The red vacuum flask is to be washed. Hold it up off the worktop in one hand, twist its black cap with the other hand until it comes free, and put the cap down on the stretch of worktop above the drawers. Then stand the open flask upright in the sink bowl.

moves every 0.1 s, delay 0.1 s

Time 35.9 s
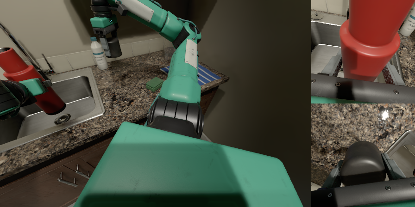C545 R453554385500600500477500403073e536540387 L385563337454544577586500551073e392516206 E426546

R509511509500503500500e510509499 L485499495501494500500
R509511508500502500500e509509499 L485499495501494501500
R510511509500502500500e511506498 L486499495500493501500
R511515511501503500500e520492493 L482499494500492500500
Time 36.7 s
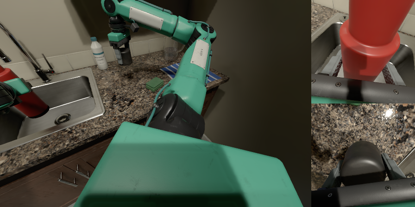C545 R461570397500600500467500406073e552533380 L366564334435544562569500572073e393518210 E426546

R516547519501507500500e514495492 L453501494500481501500
R511550513501508501500e509501496 L454501495500481501500
R506547506501507500500 L459500496501483501500
R502541501500505500500 L464500496501485500500
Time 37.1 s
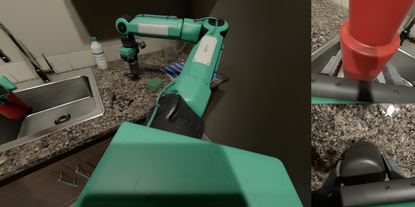C545 R467590404500600500457500410073e557531377 L346565332421544543548501588073e395522218 E426546

R501530499 L472500496500489500500
R501518498 L482499497500492501500
R501508498 L492498497500496501500
L498497498
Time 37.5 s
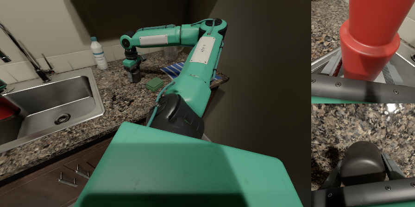C545 R467601404500600501454501411073e557532377 L335566332416544531534500594073e397526224 E426546

hold
R501505498499500499500
hold
hold
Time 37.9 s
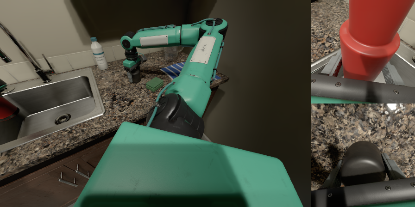C545 R467601405499600502454501411073e557532378 L335566332416544531534500594073e397526225 E426546

hold
L500498499
L500498500
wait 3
R501498499500500500500
hold
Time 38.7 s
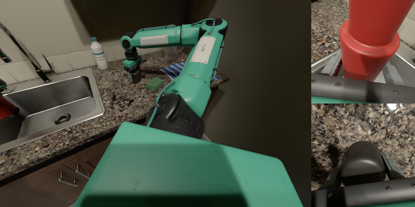C545 R467601405499600502454501411073e557532377 L335566332416544530534501594073e397526224 E426546

hold
L501497498
hold
R501497499
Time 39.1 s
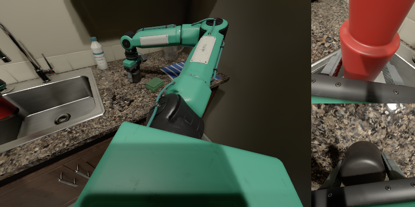C545 R467601404499600501454501411073e557531377 L335566332416544531534500594073e397526224 E426546

hold
hold
hold
R501498498500500500526
R501500498
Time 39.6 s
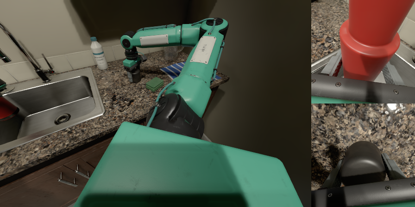C545 R468600404499600501454501411077e557531377 L335566332416544531534500594073e397526224 E426546

hold
hold
hold
R500497499 L500501499
R500496498499500499504 L497506500
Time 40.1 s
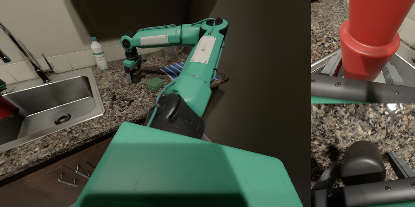C545 R468601404500600501454501411099e557531377 L335566332416544531534500594073e397527224 E426546

R501487498 L492516501
R501475498500500500506 L487528503
R502462494500500500500 L483537505
R505456488500500500503 L480543506
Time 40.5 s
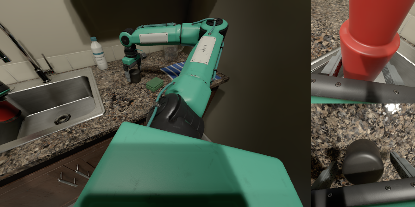C545 R467594404500600501454501411107e557531376 L330575334416544530534500594073e397535228 E426546

R508459482 L482546505
R510468477 L486548503
R510478477 L492550501
R507486483 L497550500
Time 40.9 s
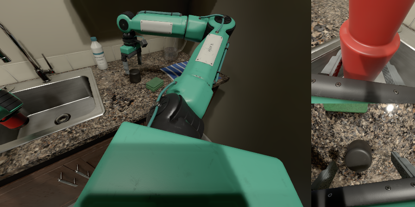C545 R470579397500600501454501411110e562527373 L322595336415544530534500594073e399551234 E426546

R504493491 L501544499
R502497496 L502535499
L502524498
L502515498
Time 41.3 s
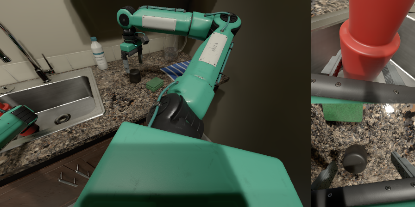C545 R472576394500600501454501411110e563527372 L322614337415544531534500594073e402562237 E426546

L501509497
hold
L501509498
hold
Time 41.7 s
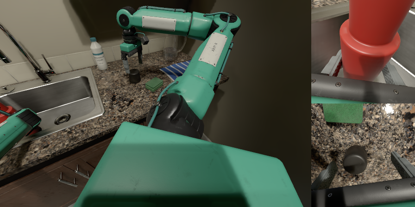C545 R471576394500600501454501411110e561527373 L321614337415542531534501594073e402563238 E426546

R500499499
hold
L501508497
L501505497
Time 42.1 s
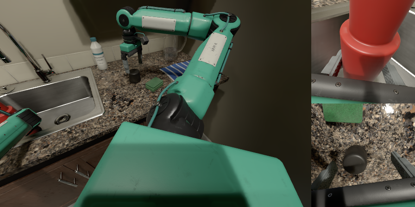C545 R471576394500600501454501411110e562527373 L321614337415542531534501594073e402563238 E426546

L501503497500500498537
hold
R500498499 L501501498
hold
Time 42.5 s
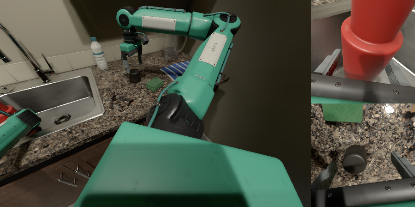C545 R471576394500600500454501411110e563527372 L321615337415544531534500594109e402563237 E426546

L503496498
L506495497
L509491495
L516482493e489485489
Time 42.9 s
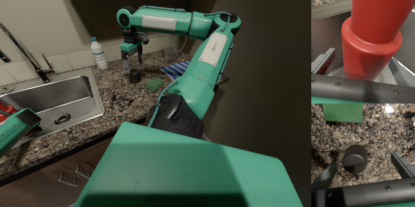C545 R472576394500600501454501411110e563527372 L323613336416544531534500594110e400560236 E426546

Re498502502 L520473491e489476486
L519462492e491470488
L517454493
L517452494
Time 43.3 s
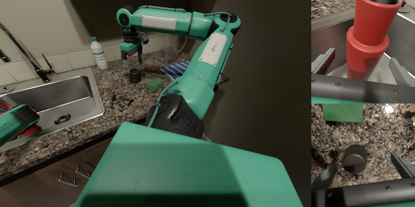C545 R471576394500600501454501411110e563527372 L330601334415544531534500594110e396547229 E426546

L519451492
L524454491
L526457489500499500500
L527463490
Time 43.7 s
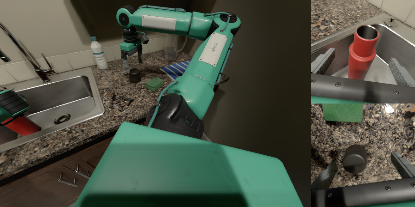C545 R471576394500600500454501411110e562527372 L339582331416544531534500594110e395532223 E426546

L524470491
L517479493
L510487495
L504494497
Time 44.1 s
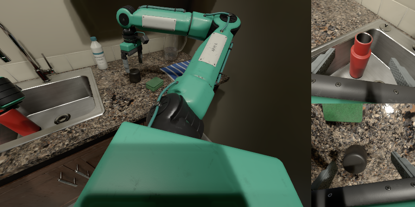C545 R471576394500600500454501411110e562527372 L347571327415544530534500594110e395524220 E426546

hold
hold
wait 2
L502499498
hold
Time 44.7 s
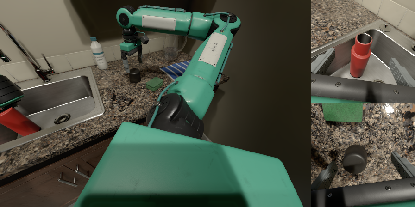C545 R471576394500600501454501411110e562527372 L348570327415544530534500594110e395524220 E426546

hold
hold
hold
hold
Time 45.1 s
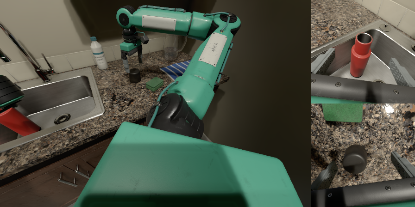C545 R471576394500600501454501411110e562527372 L348570327415544530534500594110e395524220 E426546

hold
hold
hold
hold
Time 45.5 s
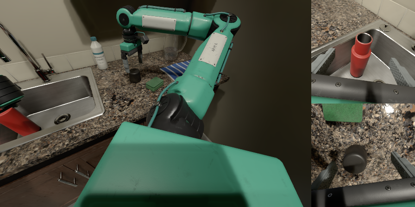C545 R471576394500600501454501411110e562527372 L348570327415544530534500594110e395524220 E426546

done
